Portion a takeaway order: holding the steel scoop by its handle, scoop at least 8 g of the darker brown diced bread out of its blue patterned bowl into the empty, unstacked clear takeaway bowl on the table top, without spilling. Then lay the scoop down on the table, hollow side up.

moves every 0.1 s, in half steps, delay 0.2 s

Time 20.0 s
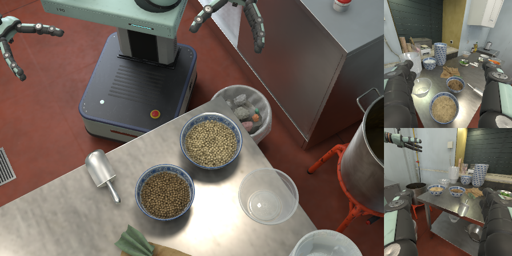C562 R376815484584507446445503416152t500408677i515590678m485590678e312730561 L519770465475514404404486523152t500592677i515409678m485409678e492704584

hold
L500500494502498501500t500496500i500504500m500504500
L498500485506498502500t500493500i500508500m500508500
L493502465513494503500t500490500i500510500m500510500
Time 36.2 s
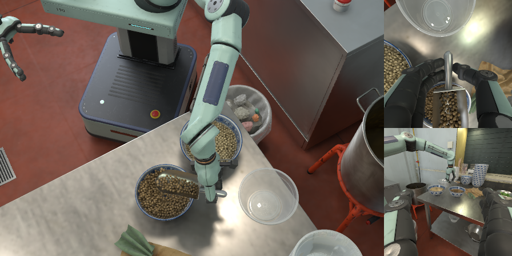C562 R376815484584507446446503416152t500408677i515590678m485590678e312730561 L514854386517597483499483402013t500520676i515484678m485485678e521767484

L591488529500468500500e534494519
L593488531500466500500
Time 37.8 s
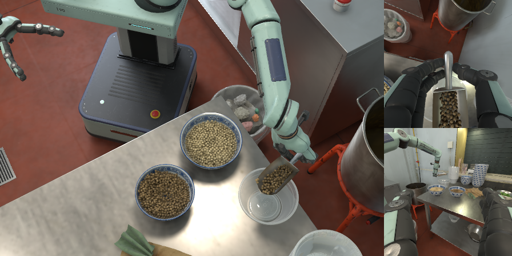C562 R377815484584507446446503416152t500408677i515590678m485590678e312730561 L575844411537593503576471442013t500520676i515484678m485485678e531761493

L491480495496488465500
L491482492498490463500
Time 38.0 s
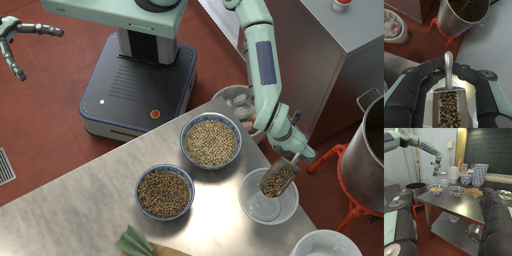C562 R376815484584507446445503416152t500408677i515590678m485590678e312730561 L575842410548588506576462448013t500520676i515484678m485485678e527759491

L491484492496490462500
L490484494496492462500e462506477
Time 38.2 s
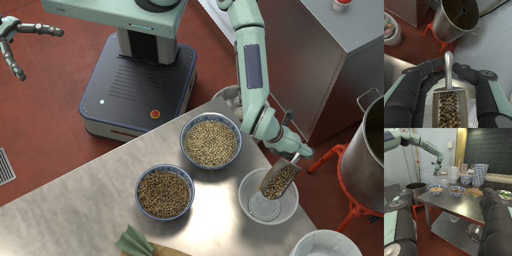C562 R376815484584507446445503416152t500408677i515590678m485590678e312730561 L574840410559581507573451452013t500520676i515484678m485485678e522758489

L491484495498492463500
L491484495498494463500
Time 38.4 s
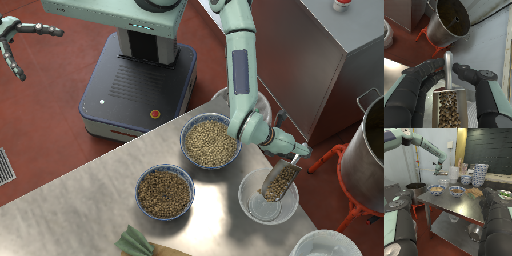C562 R376815484584507446445503416152t500408677i515590678m485590678e312730561 L573838409569572508567441455013t500520676i515484678m485485678e518758487

L491486495496494462500
L490488496496494462500
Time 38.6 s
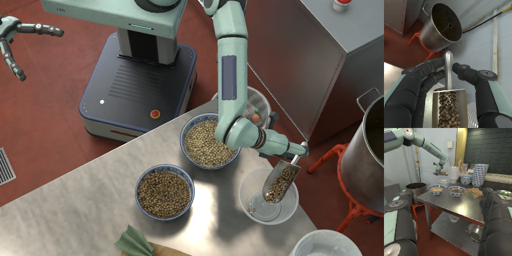C562 R376815484584507446445503416152t500408677i515590678m485590678e312730561 L573836408578562509559432457013t500520676i515484678m485485678e514760484

L490488499496494462500
L492490501496496462500
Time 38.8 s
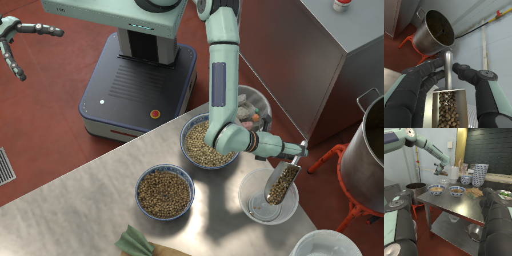C562 R376815484584507446445503416152t500408677i515590678m485590678e312730561 L572834408586551510550424460013t500520676i515484678m485485678e509762481

L493492502496496462500
L493492502496496462500
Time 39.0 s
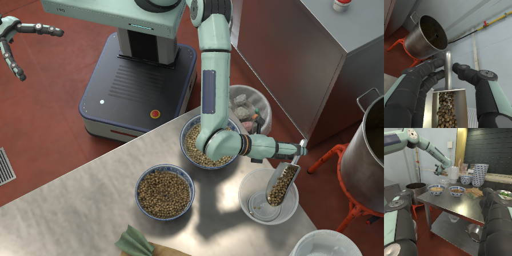C562 R376815484584507446445503416152t500408677i515590678m485590678e312730561 L571833408592539511540417461013t500520676i515484678m485485678e505765478

L492492501496496462500
L493494502499498462500
